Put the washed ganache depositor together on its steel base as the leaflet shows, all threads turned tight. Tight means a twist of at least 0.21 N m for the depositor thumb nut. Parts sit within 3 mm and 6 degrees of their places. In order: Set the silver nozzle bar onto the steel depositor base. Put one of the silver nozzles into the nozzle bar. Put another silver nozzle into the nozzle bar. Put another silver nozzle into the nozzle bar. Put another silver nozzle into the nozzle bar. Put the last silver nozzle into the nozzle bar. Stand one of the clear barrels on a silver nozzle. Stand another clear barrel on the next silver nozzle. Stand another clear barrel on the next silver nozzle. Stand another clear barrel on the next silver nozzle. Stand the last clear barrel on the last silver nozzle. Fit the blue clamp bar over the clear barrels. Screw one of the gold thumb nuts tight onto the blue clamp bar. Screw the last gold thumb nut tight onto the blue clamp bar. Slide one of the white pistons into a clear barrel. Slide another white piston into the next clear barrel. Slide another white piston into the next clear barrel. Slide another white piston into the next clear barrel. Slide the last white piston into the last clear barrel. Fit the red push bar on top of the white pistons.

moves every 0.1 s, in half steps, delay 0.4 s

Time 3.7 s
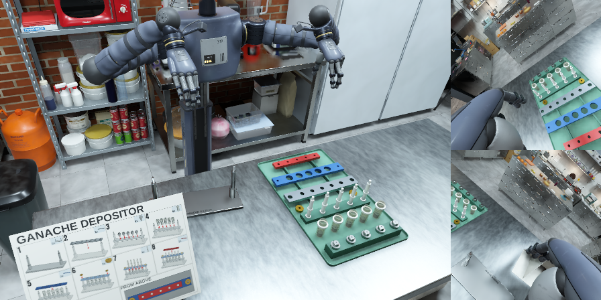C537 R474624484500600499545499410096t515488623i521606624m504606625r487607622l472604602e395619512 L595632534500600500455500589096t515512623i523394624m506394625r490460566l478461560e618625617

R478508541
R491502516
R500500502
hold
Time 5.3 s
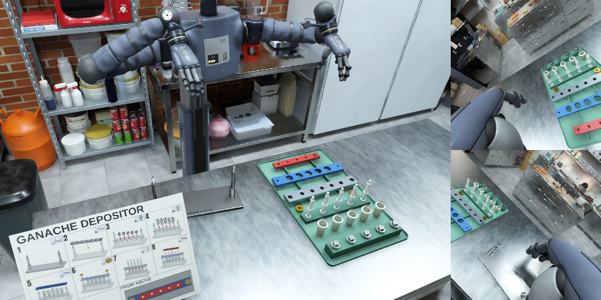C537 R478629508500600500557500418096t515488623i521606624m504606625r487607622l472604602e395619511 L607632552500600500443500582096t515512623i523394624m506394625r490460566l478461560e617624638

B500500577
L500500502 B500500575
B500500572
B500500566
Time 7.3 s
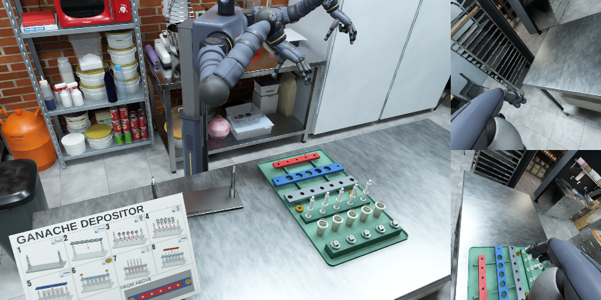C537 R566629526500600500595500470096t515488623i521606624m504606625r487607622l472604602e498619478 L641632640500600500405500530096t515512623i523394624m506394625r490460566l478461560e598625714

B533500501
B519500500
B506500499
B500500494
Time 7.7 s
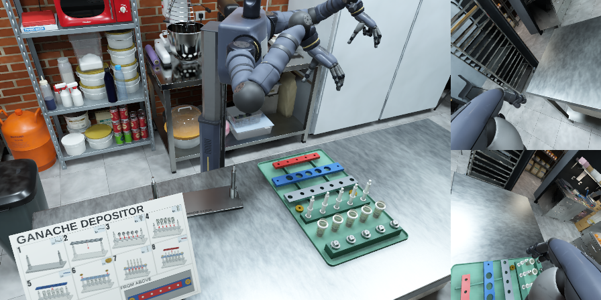C537 R591629518500600500595500470096t515488623i521606624m504606625r487607622l472604602e523620470 L666633632500600500405500530096t515512623i523394624m506394625r490460566l478461560e622625707

B499500485
B500500475
L506504494 B500500467
R504502494 B500500459
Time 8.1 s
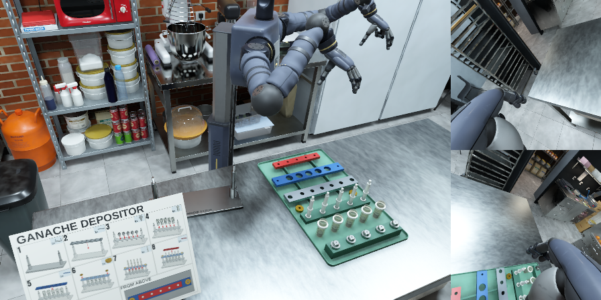C537 R601629515499600500595501470096t515488623i521606624m504606625r487607622l472604602e532620467 L676633629500600500405499530096t515512623i523394624m506394625r490460566l478461560e631625704

B500500452
L494496500 B500500445
B500500439
R498500500 B500500434
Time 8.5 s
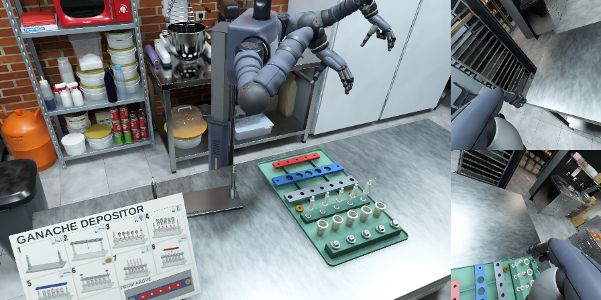C537 R593629511500600500593500464096t515488623i521606624m504606625r487607622l472604602e522620467 L676632620500600500407500536096t515512623i523394624m506394625r490460566l478461560e637625697

B500500429
B500500425
R498500500 L498500498 B500500422
B500500420
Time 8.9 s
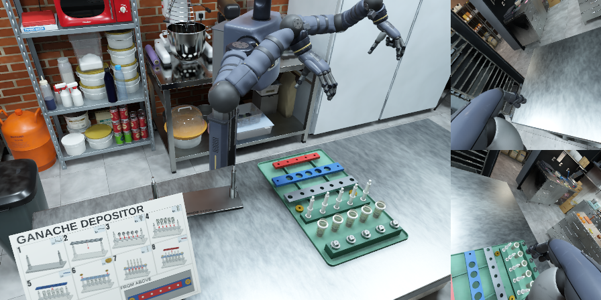C537 R575629502500600500586500449096t515488623i521606624m504606625r487607622l472604602e499619470 L675632595500600500414500551096t515512623i523394624m506394625r490460566l478461560e650625677

B500500419
B500500419
B500500420
B500500422
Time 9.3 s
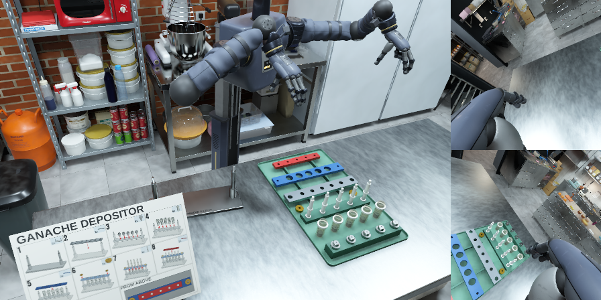C537 R551629494500600500572500431096t515488623i521606624m504606625r487607622l472604602e468620481 L669633562500600500428500569096t515512623i523394624m506394625r490460566l478461560e662625648

B500500425
B500500429
B500500434
B500500439
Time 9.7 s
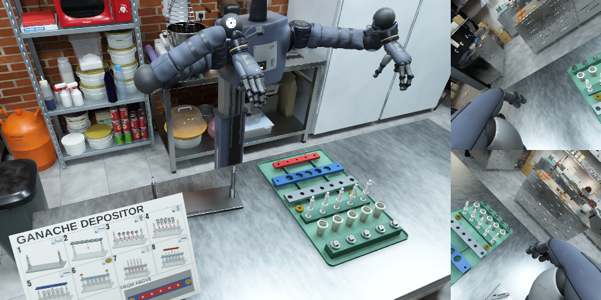C537 R521629492500600500553500415096t515488623i521606624m504606625r487607622l472604602e438620500 L653633529500600500447500585096t515512623i523394624m506394625r490460566l478461560e668625614

L502500502 B500500445
B500500452
B500500459
R502500500 L502500502 B500500467
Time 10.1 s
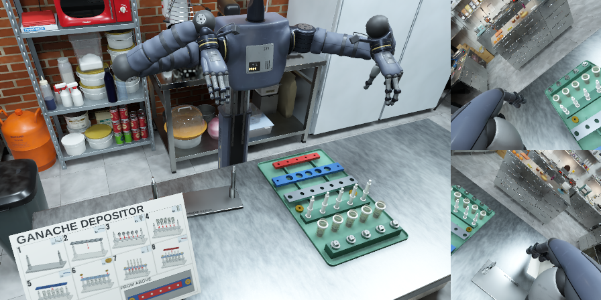C537 R496629497500600500533500406096t515488623i521606624m504606625r487607622l472604602e417620522 L632633504500600500467500594096t515512623i523394624m506394625r490460566l478461560e666625583

B500500476
B500500485
R504498500 L504500502 B500500493
hold
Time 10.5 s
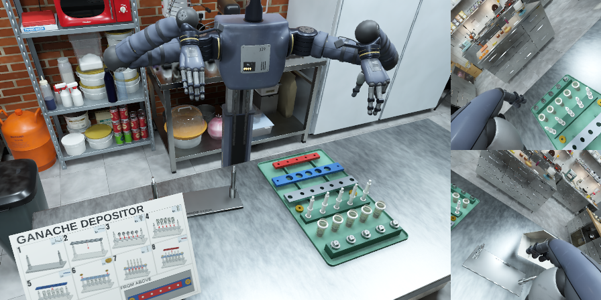C537 R479629503500600500518500402096t515488623i521606624m504606625r487607622l472604602e405620540 L615633489500600500482500598096t515512623i523394624m506394625r490460566l478461560e660625563

hold
hold
hold
L494526498500496500500t500498501i500504501m500502500
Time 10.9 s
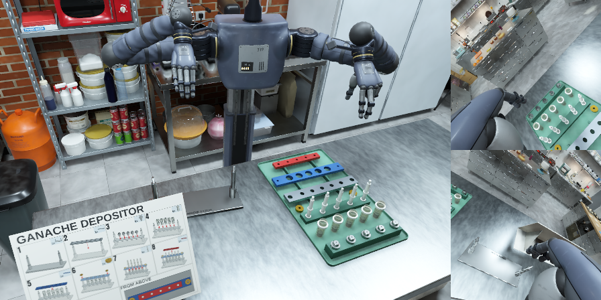C537 R474629506500600500513500401096t515488623i521606624m504606625r487607622l472604602e402620547 L609633485500600500487500599096t515512623i523394624m506394625r490460566l478461560e658625556

L490554498500494500500t500491501i500509501m500509500
L488578495500492500500t500489501i501512501m500512500
L486590493500488500500t500490500m500512500
L484596493500488500500t500488500i500510500m500512500
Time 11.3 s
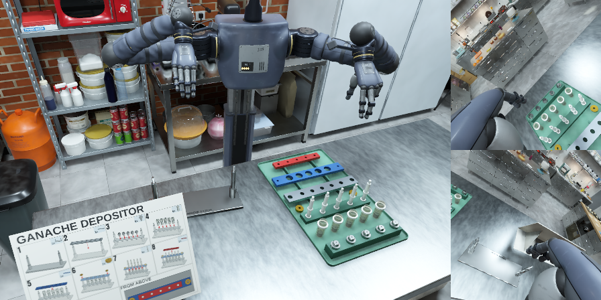C537 R474629506500600500513500401096t515488623i521606624m504606625r487607622l472604602e402619546 L609633485500600500487500599096t515512623i523394624m506394625r490460566l478461560e658625556

L482598495500488500500t500494501i500502500m500502500l501500499
L480598495500488500500t500483500i499509500m500507499r500500498l501500498
L482598493500488500500t500496500i500504500m500505500r499500500l501500500e490536498
L482598493500488500500l500500501
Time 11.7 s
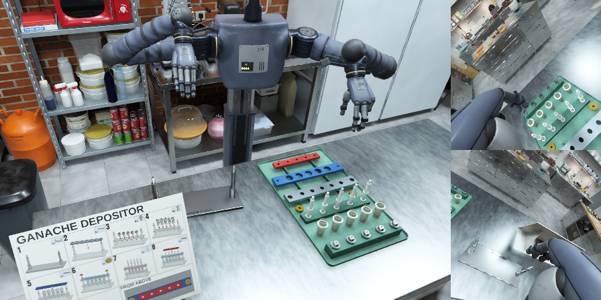C537 R474629506500600500513500401096t515488623i521606624m504606625r487607622l472604602e402619546 L607648484500600500480500598080t515501624i524407626m506406625r490460566l478461560e658631557

L484598495500490500500t500499500i500501500r500500501l500500501
L486598495498492500500t500491500i500504500m500503500r500500498l500500499
L488598497498492500500t500499500i500501500m500501500r501500500l501500500
L494596500500494500500t500503500i500501500l500500501
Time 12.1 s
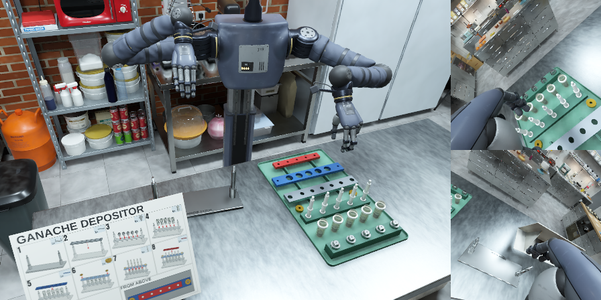C537 R474629506500600500513500401096t515488623i521606624m504606625r487607622l472604602e402619546 L603670483500600500471500596057t515487625i523416626m506415625r490460565l479461559e656640557

L498590500r500500501l500500501e492530508
L500576500e494520506
L500556500
L500530500
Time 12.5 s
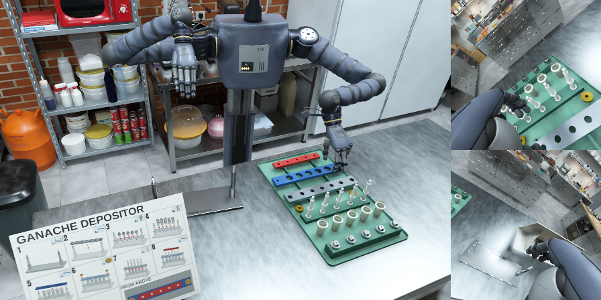C537 R474629506500600500513500401096t515488623i521606624m504606625r487607622l472604602e402619546 L599692482500600500465500594051t515484625i523418626m506418625r490460565l479461559e653650557

L500510500
hold
hold
L498518502
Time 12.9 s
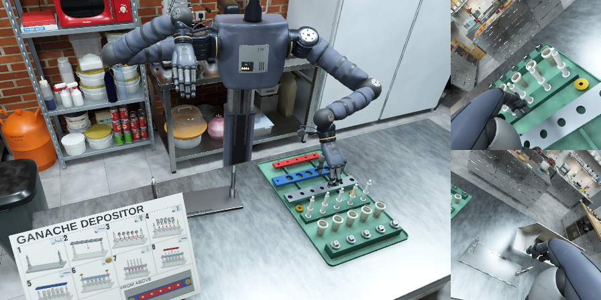C537 R474629506500600500513500401096t515488623i521606624m504606625r487607622l472604602e402619546 L599709482500600500464500593056t515488625i524418626m506417625r490460566l479461560e651656559

L494538502
L496542500
L500536498t500499500
L500530500t500494500i500502500m500503500r500500499l500500499
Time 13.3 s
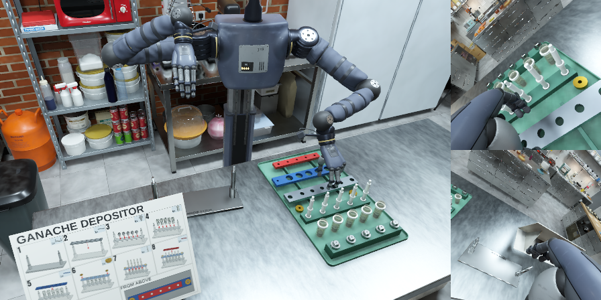C537 R474629506500600500513500401096t515488623i521606624m504606625r487607622l472604602e402620546 L599710482500600500464500593056t515489625i524418626m506417625r490460566l479461560e651656559

L500520502t500498500r499500500
L500510502t500494499i500503499m500503499r500500499
Lt500502500i500501500m501500500r500500501
Ll501500500
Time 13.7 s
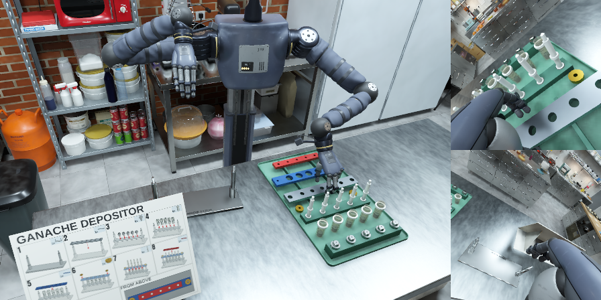C537 R474629506500600500513500401096t515488623i521606624m504606625r487607622l472604602e402619546 L598719481500600500464500593056t515488625i524418626m506417625r490460566l479461560e649660559

Lt500497500i500504500m500503500
Li500505500m500505500
Li500505500m500505500
Lt500496500i500505500m500504500
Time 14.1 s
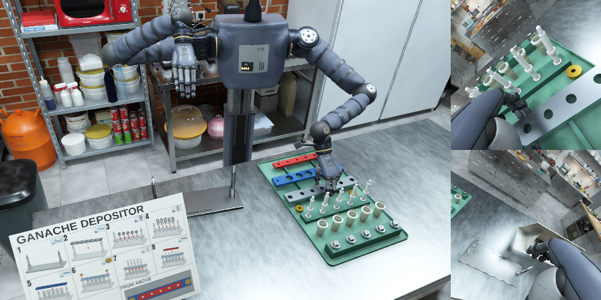C537 R474629506500600500513500401096t515488623i521606624m504606625r487607622l472604602e402619546 L598721482500600500464500593049t515485624i523420625m506420625r490460566l478461559e649661560

Lt500501500i500501500m500505500
Lt500494499i500503499m500503499r500500499
Lt501481496i499509498m500508498r500500497l500500498
Lt502468491i499515497m499513496
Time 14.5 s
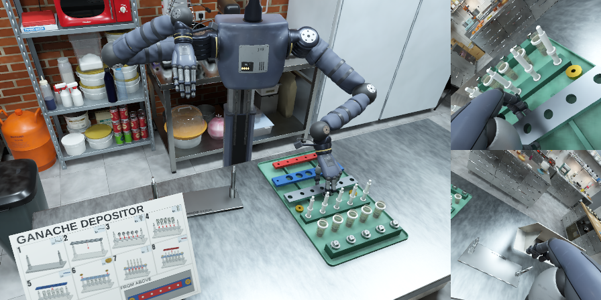C537 R474629506500600500513500401096t515488623i521606624m504606625r487607622l472604602e402620546 L598721482500600500464500593042t515482625i524425626m506425625r490460566l479461559e649661560

Lt503466489i498516496m499515495r500500497l501500497
Lt503466489i498518496m499516495r500500497
Lr500500497l501499498
Lm500517494r500500497l500500498
Lr500500497l500500498
L500494500
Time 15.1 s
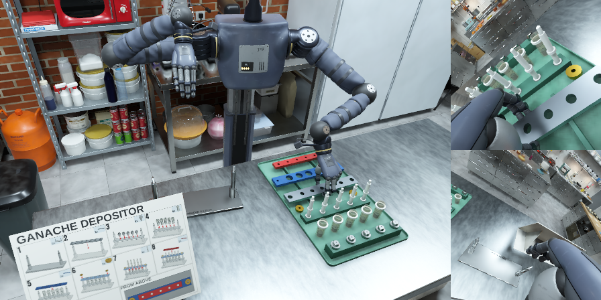C537 R474629506500600500513500401096t515488623i521606624m504606625r487607622l472604602e402620546 L598721482500600500464500593038t515479624i524426625m506426625r490460563l479461557e649661560

L500474500r500499497l500499498
L500446498
L498422500
L498404500r500499499l500499499e513464489
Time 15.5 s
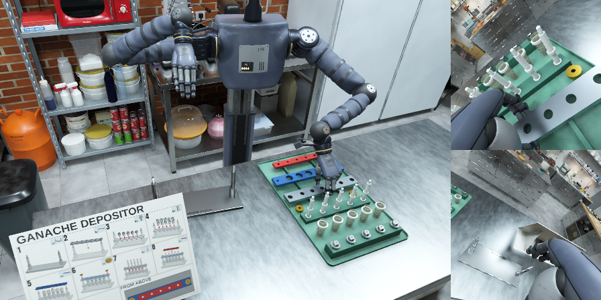C537 R474629506500600500513500401096t515488623i521606624m504606625r487607622l472604602e402619546 L598721482500600500464500593038t515479624i523427625m507426625r490460560l479461554e649661560

L498400502e513458487
L500400500e511458485
L500402500r499499499l500499499e507462484
L500404500e505466484
